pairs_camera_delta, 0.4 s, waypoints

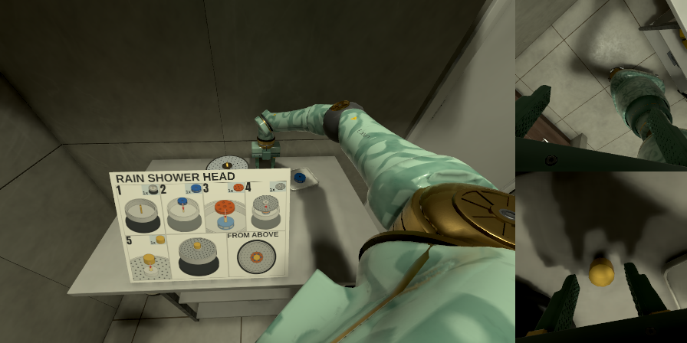R 32 -17 783, 0 75 67, 100 -3 3, 52. L -470 233 32, 0 74 67, 76 -44 49, 110. Base. Head -41 42. Camera 545, 0 -74 -67

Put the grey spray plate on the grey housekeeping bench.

R: position x=-20 y=-42 z=-55 rotation rx=-0.4 ry=+8.6 rz=+7.4 grip=+4 | L: position x=+0 y=+0 z=+0
